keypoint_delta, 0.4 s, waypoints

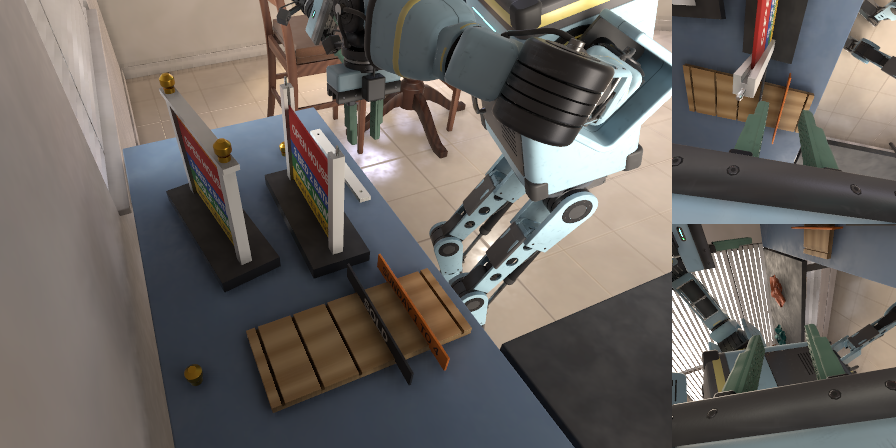R 28 415 954, 51 40 -76, -30 91 28, 44. L 49 449 685, 3 99 -10, 92 1 40, 33. Base. Camera 761, 0 70 72, 100 0 0

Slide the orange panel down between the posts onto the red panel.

R500500500500501500500501500 L556617402501500503501500503 B500500500
